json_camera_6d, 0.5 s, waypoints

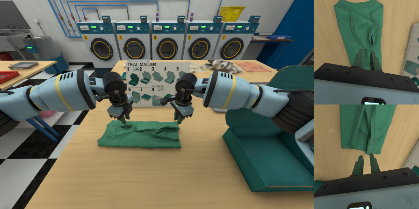R 105 80 534, -3 75 66, -40 -62 68, 19. L -156 75 520, -2 70 71, 36 -66 66, 21. Base. Head 0 42. Camera 514, 0 -74 -67
{"right": {"position": [0.105, 0.080, 0.534], "rotation": [-0.918, 0.240, -0.317, -0.396, -0.616, 0.681], "gripper": 0.019}, "left": {"position": [-0.156, 0.075, 0.520], "rotation": [-0.933, -0.267, 0.243, 0.360, -0.659, 0.660], "gripper": 0.021}, "base": [0.000, 0.000, 0.000], "head": [-0.001, 0.734]}

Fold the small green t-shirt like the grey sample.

{"right": {"position": [0.108, 0.067, 0.554], "rotation": [-0.750, 0.405, -0.523, -0.660, -0.506, 0.555], "gripper": 0.023}, "left": {"position": [-0.119, 0.103, 0.489], "rotation": [-0.794, -0.456, 0.402, 0.608, -0.584, 0.538], "gripper": 0.026}, "base": [0.000, 0.000, 0.000], "head": [-0.002, 0.733]}
